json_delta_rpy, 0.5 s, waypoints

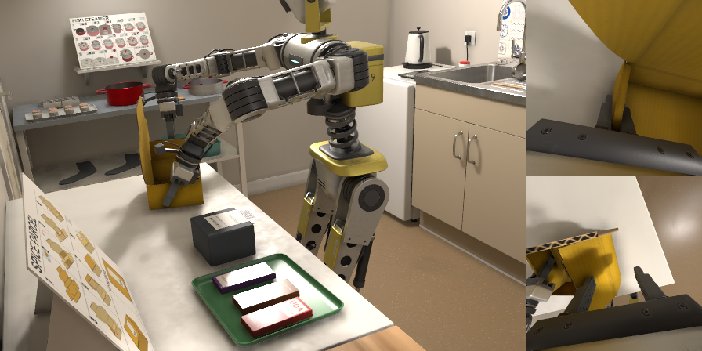R 461 -211 970, 3 25 -97, -12 -96 -25, 68. L 518 36 874, 52 -6 -85, -13 -99 0, 9. Base. Camera 612 1445 1434, -24 -91 -34, -96 28 -6

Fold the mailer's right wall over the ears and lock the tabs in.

{"right": {"position": {"x": 5.1, "y": 31.4, "z": -33.7}, "rotation": {"roll": -14.3, "pitch": 1.5, "yaw": -0.3}, "grip": 0.68}, "left": {"position": {"x": 1.2, "y": -0.3, "z": -3.2}, "rotation": {"roll": 0.1, "pitch": -1.1, "yaw": 0.7}, "grip": 0.00}}
